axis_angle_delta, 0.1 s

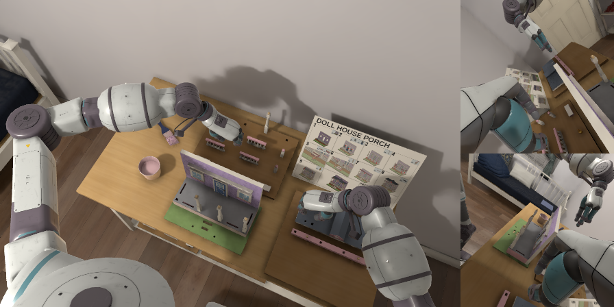R 514 -341 264, 0 0 -100, 11 99 0, 11, tips 22 36 153, 23 80 155, 9 55 93. L 668 0 303, 20 -5 -98, 1 100 -5, 17, tips 22 -32 153, 23 -84 155, 9 -54 92. Base. Camera 79 -208 1441, 42 15 -89, 32 -95 0

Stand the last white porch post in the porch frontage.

right position: 0.0 0.0 -0.1; rotation: 0.99 0.17 -0.03 0.1; gripper: 1.1; thumb: 0.0 0.0 0.0; index: 0.0 0.0 0.0; middle: 0.0 0.0 0.0
left position: 4.9 -1.5 -1.9; rotation: 0.94 -0.32 0.14 0.6; gripper: 1.7; thumb: 0.0 0.0 0.0; index: 0.0 0.0 0.0; middle: 0.0 0.0 0.0
base: 0.0 0.0 0.0
